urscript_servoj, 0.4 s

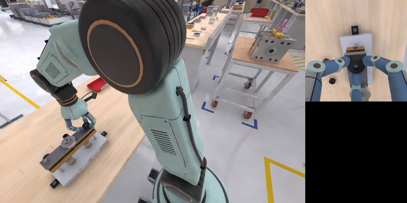R joints 3 4 107 1 59 -141, 408 -21 1021, 1 0 -100, -73 68 0, 27, tips 0 -21 146, 19 10 145, -19 11 145. Torso joints 216. Base. Head -66 45. Camera 9 135 1467, 29 -65 -70, -92 -40 0
servoj([0.0542, 0.0635, 1.8615, 0.0147, 1.0340, -2.4569])
rq_move(206)
set_thumb([0.000, -0.021, 0.146])
set_index([0.019, 0.010, 0.145])
set_middle([-0.019, 0.011, 0.145])
set_torso([0.216])
set_base([0.000, 0.000, 0.0000])
set_head([-1.1560, 0.7768])

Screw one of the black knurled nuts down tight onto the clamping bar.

servoj([0.0551, 0.0630, 1.8627, 0.0159, 1.0350, -1.5317])
rq_move(215)
set_thumb([0.000, 0.011, 0.122])
set_index([-0.021, -0.013, 0.109])
set_middle([0.021, -0.012, 0.110])
